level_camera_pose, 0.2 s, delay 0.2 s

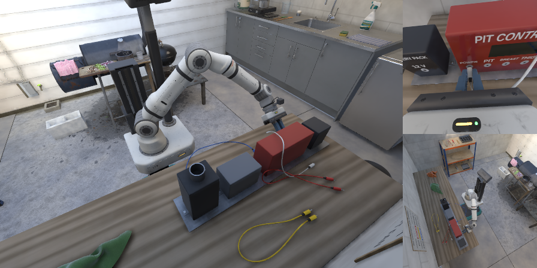R 369 634 649, 40 62 -68, -86 0 -51, 12. Base. Camera 1596, -3 69 72, 100 4 0
R592659412540562432414500449012 B500500500

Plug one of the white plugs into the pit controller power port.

R593658410540561432414500449000
